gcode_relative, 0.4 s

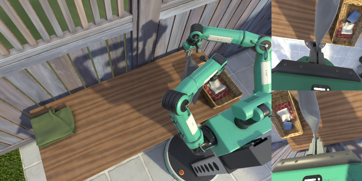R 587 2 1268, -7 0 -100, 6 100 0, 3. L 366 17 1271, -3 0 -100, -5 -100 0, 3. Base. Camera 46 667 2326, 39 -19 -90, -43 -90 1

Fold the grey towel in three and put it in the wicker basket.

T1 G91 G1 X-0.8 Y-0.2 Z35.7 A0.0 B0.0 C0.0 S0.4
T2 G91 G1 X0.1 Y-0.1 Z36.0 A0.0 B0.0 C0.0 S0.8
